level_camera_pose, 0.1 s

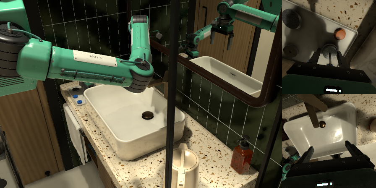R -15 568 1182, 0 100 0, 41 0 -91, 110. L -364 904 1478, 0 100 1, 64 1 -77, 56. Base. Camera 1746, -1 52 85, 100 3 0
R496642546500600500541500409110 L409726619500600501564501423056 B500500500

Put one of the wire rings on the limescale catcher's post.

L409725619500600501564501423056
